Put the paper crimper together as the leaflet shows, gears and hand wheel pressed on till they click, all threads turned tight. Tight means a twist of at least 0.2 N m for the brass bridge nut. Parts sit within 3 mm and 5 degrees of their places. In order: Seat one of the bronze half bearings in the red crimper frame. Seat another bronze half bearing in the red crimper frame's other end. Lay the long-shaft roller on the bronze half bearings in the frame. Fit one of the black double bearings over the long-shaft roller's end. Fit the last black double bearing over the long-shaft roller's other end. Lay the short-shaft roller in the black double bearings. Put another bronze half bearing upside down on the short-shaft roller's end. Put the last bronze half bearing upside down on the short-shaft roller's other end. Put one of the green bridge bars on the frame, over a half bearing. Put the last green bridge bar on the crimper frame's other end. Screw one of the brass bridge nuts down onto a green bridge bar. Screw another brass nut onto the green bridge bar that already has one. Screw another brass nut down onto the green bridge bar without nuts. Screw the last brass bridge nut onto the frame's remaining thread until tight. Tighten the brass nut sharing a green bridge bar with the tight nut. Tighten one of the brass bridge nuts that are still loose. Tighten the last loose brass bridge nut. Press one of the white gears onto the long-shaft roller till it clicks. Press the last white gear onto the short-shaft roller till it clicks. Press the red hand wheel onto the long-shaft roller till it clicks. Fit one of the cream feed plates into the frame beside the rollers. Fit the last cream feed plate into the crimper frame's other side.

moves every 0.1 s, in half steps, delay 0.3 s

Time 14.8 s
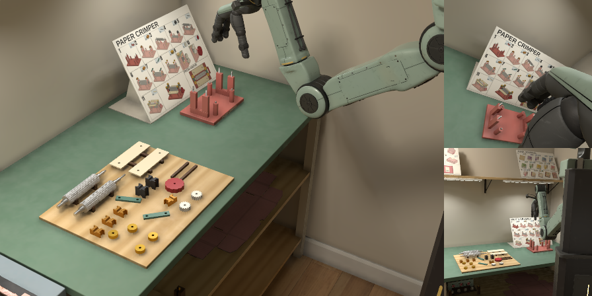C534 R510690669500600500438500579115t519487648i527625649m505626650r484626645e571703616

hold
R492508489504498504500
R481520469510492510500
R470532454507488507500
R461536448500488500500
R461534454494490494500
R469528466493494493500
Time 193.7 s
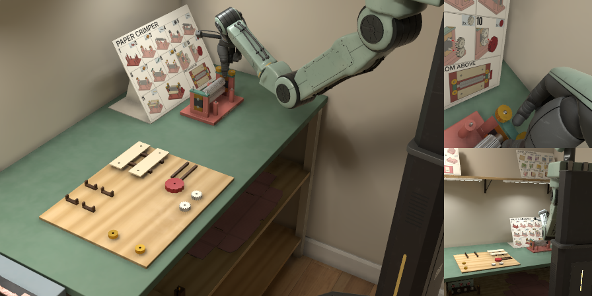C534 R508746738500600500514500599012t522536649i520581651m508553590r487548579e560715642

R535502508i500490498
R519500548i500490498
R492498547i500498499
R467502512i500501500
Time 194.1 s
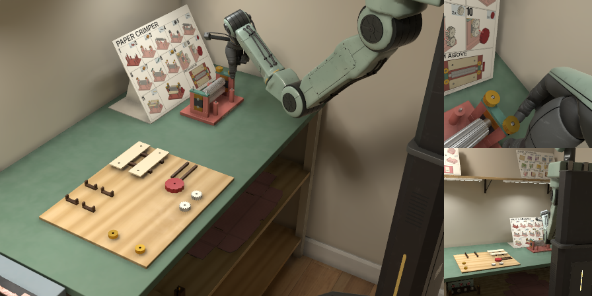C534 R516746736500600500514500599014t520535649i520584651m508553590r487548579e564719640

R453500503i499503501
R450498512t508503500i500502501
R458498491t511508499
R477500453t509512498
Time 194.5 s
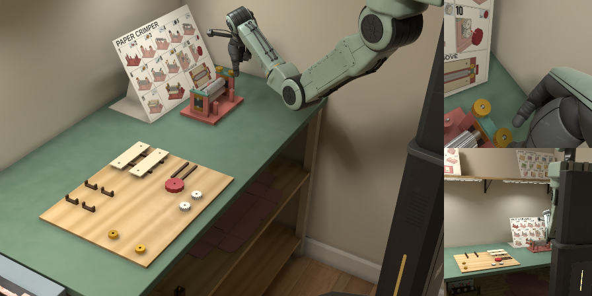C534 R515746742500600499514501599015t512530649i521576649m508553590r487548579e561713645

R508502456t502504499
R534498486t498500500
R545500492
R550502482i499494498
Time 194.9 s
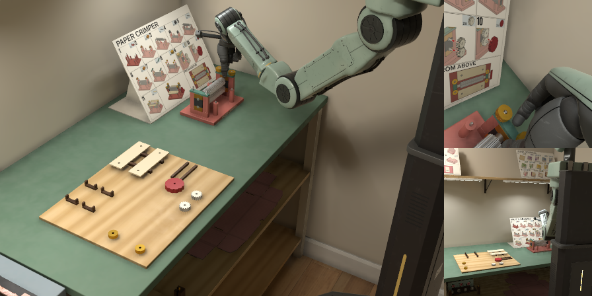C534 R508746739500600500514500599012t522535648i521579651m508553590r487548579e559714643

R535502494i499489497
R515500519i500490497
R504500524i500497499
Ri500501501
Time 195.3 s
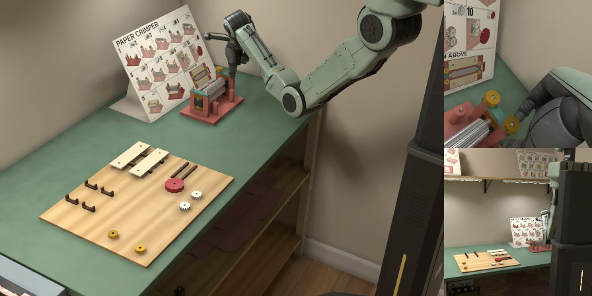C534 R516746736500600500514500599014t520535648i520584651m508553590r487548579e564719640

Ri500503501
hold
hold
hold
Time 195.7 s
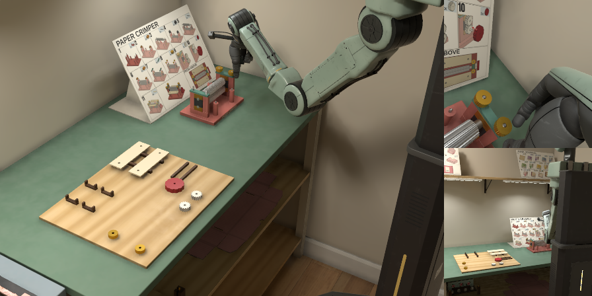C534 R518746739500600500514500599010t520535648i521576649m508553590r487548579e565717642

R500472500t500496500i499504500
R497446494t500494500i499506500
R482454459500494500500
R466480419500490500500
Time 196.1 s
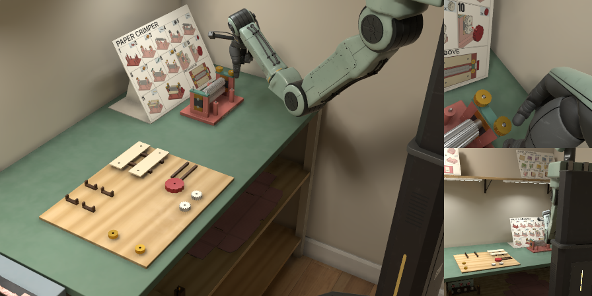C534 R518746739500600500514500599011t520535648i521578650m508553590r487548579e565718642

R454494395500488500500t500499500
R450500387499486499500
R450502385499486499500
R451502383499486499500
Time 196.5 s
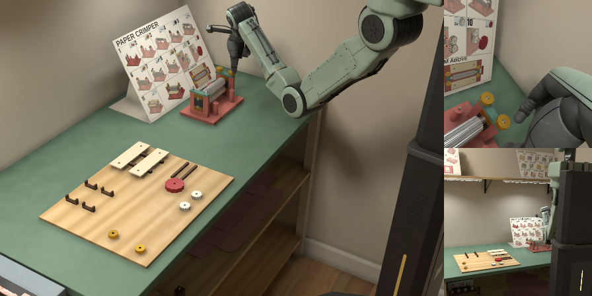C534 R514737727499600501509499600020t520529648i520583650m508553590r487548579e563721635

R451502383497486500500
R450502385497486500500
R450502385499486499500
R450502385497486500500
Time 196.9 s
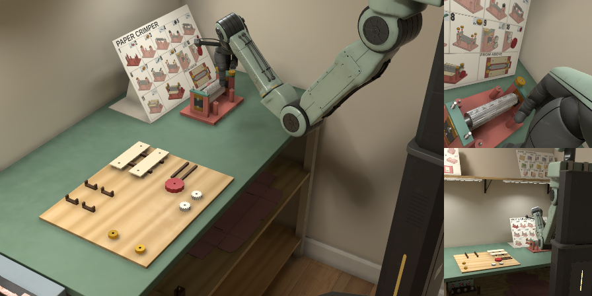C534 R503737702500600501499499600020t520529648i520583650m508553590r487548579e562727621

R451502383497486500500
R451500383497486500500
R450502382497486500500
R448502383499484499500
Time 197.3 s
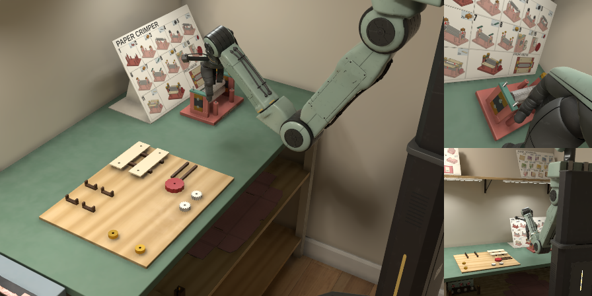C534 R493737679500600501490499599020t520529648i520583650m508553590r487548579e561729613

R450500385499484499500
R450500385497486500500
R450500385499486501500
R450502385499486501500
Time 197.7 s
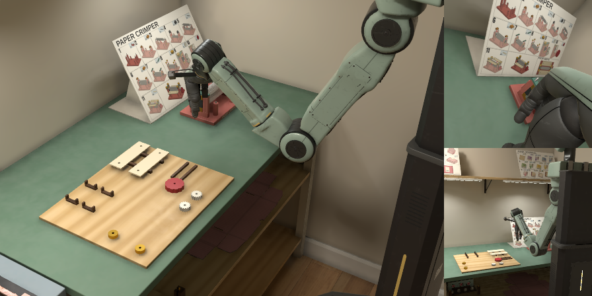C534 R481737650500600501477499597020t520529648i520583650m508553590r487548579e558730600

R451504386497486500500
R451506386497486500500
R451512386497486500500
R452518387499486501500
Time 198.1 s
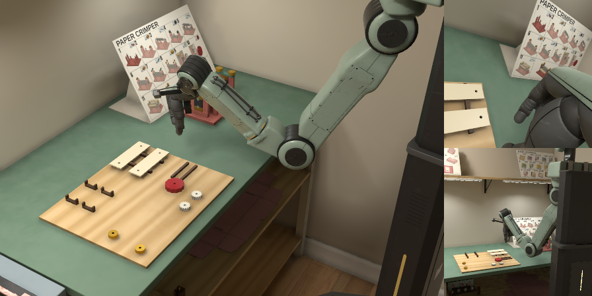C534 R470738625500600501467499595020t520529648i520583650m508553590r487548579e554729591

R452526387499486501500
R451530389499486501500
R452534390499486501500
R452538390497486500500
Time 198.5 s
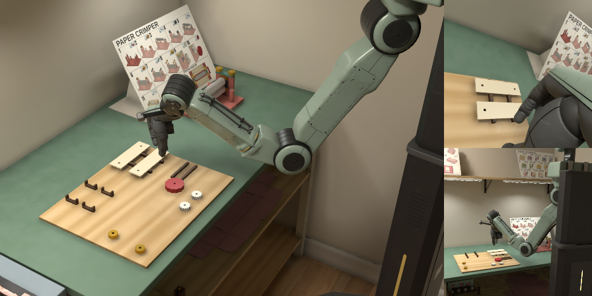C534 R459741599500600501458499591020t520529648i520583650m508553590r487548579e550726581

R452540390497486500500
R454538392499486501500
R458534402499488501500
R462530414499488501500
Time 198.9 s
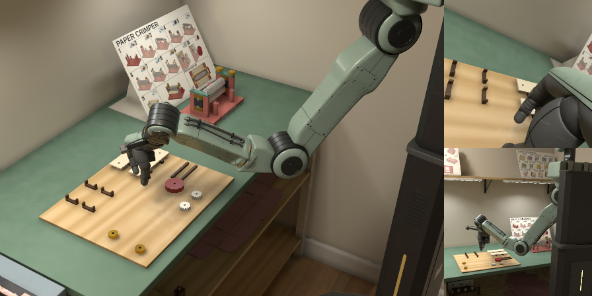C534 R450748578501600501450500587020t520529648i520583650m508553590r487548579e546723574

R471524436499490501500
R481516457
R490508479497498503500
hold
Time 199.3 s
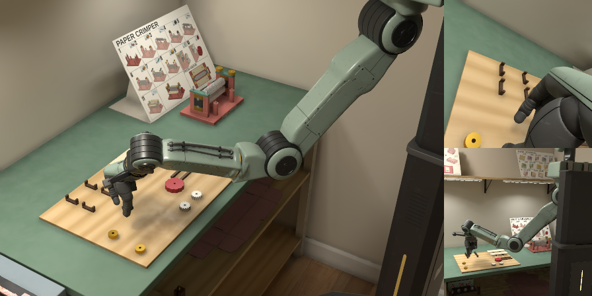C534 R440756554501600501441500581020t520529648i520583650m508553590r487548579e539715563

hold
hold
hold
hold
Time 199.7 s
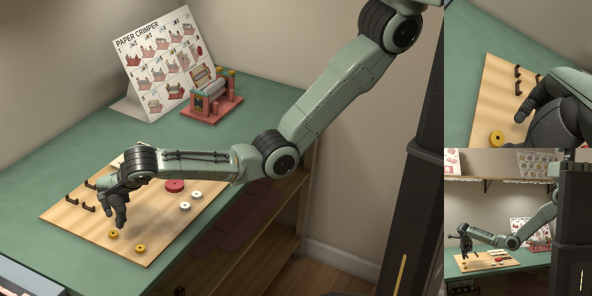C534 R438758550500600500440500580020t520529648i520583650m508553590r487548579e538714561

R494526497500496500500
R492550494500494500500t500501500
R494554497500494500500t500505500i500496500
R497544500i501493500
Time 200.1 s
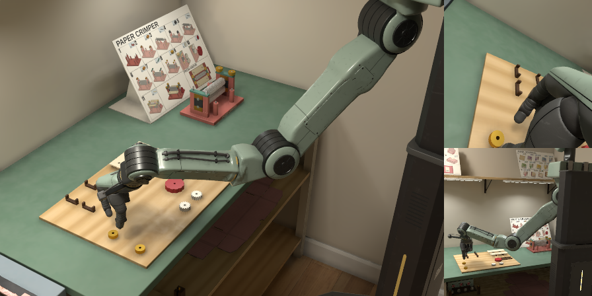C534 R438760550500600500439500579020t520529648i520583650m508553590r487548579e538714562

R500526500t500504500i501491500
Rt500504500i500496500
Ri500501500
Rt499500500i500499500
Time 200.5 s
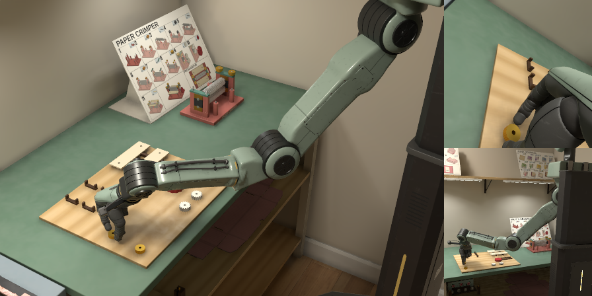C534 R437769549500600500437500577012t520534648i521578650m508553590r487548579e539715562

Rt500503499i501495499m500500499r500500499
Rt500507498i501491498m500499496r500500496
Rt501509497i501490497
Rm500500496r500500496
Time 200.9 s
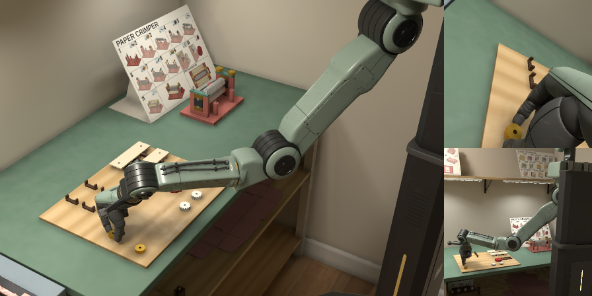C534 R437769549500600500437500577011t520535649i521577650m508553590r487548579e539715562

R500496503t500509498i501491498m500500496r500500497
R501472507m500500496r500500497
R504450518m500500496r500501497
R516452554
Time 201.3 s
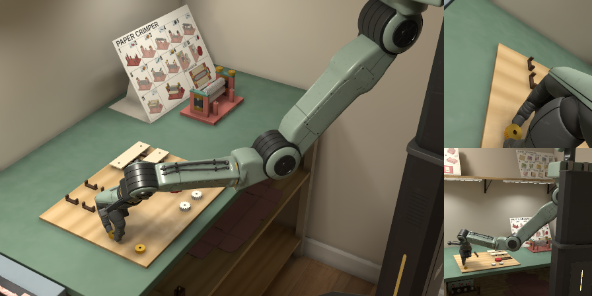C534 R437769549500600500437500577009t520535648i521575650m508552584r487549574e539715562

R527468591t501509498m500500496r500501497
R532478614
R533480621m500500497r500501497
R533482621501498499500m500501498
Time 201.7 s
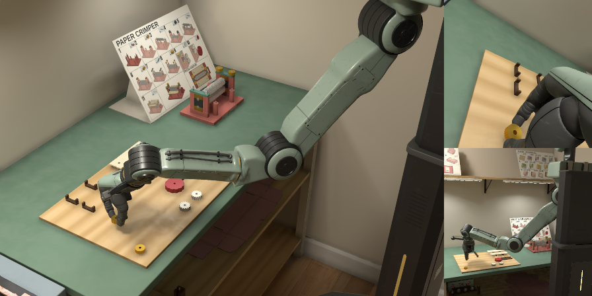C534 R440760561500600500437500577009t519536648i521575650m509552580r487550571e543719568

R532484619
R532484619m500501498r500501499
R533482621
R532482619
